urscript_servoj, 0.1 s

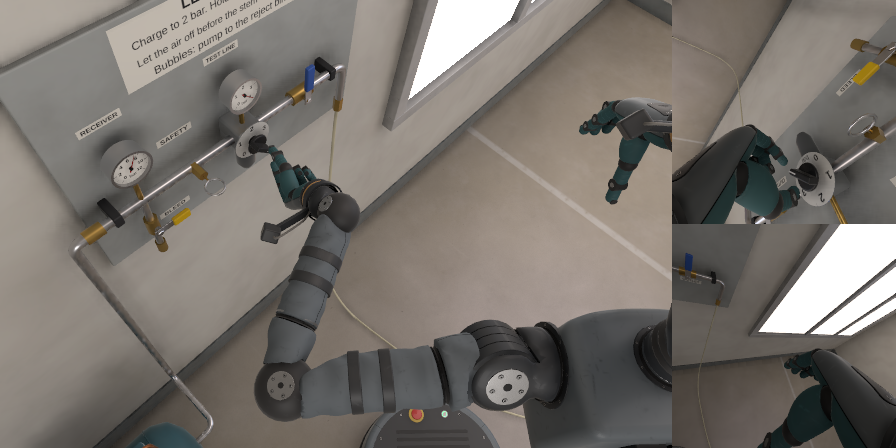R joints 147 16 -85 96 -69 99 -98, 324 22 1326, 0 0 -100, 100 0 0, 96, tips 15 -12 123, 21 106 124, 4 106 125, -13 107 122, -28 104 102. L joints -39 77 45 120 42 -64 -123, 453 484 1120, 88 47 2, -3 3 100, 18, tips 15 -24 124, 15 -70 125, 6 -43 75, -10 -40 66, -21 -39 60. Torso joints 789. Camera -99 454 1866, 49 -9 -87, -2 -100 9
servoj([2.5735, 0.2871, -1.4776, 1.6750, -1.2055, 1.7193, -1.7092]) # right
rq_move(0) # right
set_thumb([0.015, -0.012, 0.123]) # right
set_index([0.021, 0.106, 0.124]) # right
set_middle([0.004, 0.106, 0.125]) # right
set_ring([-0.013, 0.107, 0.122]) # right
set_little([-0.028, 0.104, 0.102]) # right
servoj([-0.6858, 1.3389, 0.7906, 2.1022, 0.7358, -1.1112, -2.1455]) # left
rq_move(207) # left
set_thumb([0.015, -0.024, 0.124]) # left
set_index([0.015, -0.070, 0.125]) # left
set_middle([0.006, -0.043, 0.075]) # left
set_ring([-0.010, -0.040, 0.066]) # left
set_little([-0.021, -0.039, 0.060]) # left
set_torso([0.789])

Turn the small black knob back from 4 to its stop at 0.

servoj([2.5744, 0.2857, -1.4772, 1.6747, -1.2050, 1.7196, -1.7083]) # right
servoj([-0.6837, 1.3512, 0.7843, 2.0809, 0.7419, -1.0985, -2.1466]) # left
set_index([0.014, -0.069, 0.125]) # left
set_little([-0.021, -0.039, 0.059]) # left
